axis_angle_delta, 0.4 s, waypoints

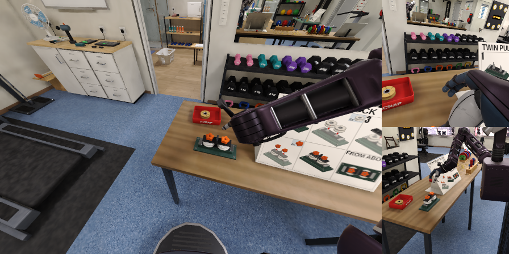R 472 -125 194, 45 28 -85, 62 -78 7, 61, tips 12 2 104, 20 76 105, 5 77 105, -8 33 55, -18 33 50. Base. Camera 130 3 525, 68 5 -73, 7 -100 0

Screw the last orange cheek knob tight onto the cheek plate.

position: -0.1 -0.4 -0.1; rotation: 0.36 -0.90 -0.24 0.9; gripper: 6.2; thumb: 0.0 0.0 0.0; index: 0.0 0.0 0.0; middle: 0.0 0.0 0.0; ring: 0.0 0.0 0.0; little: 0.0 0.0 -0.1
base: 0.0 0.0 0.0
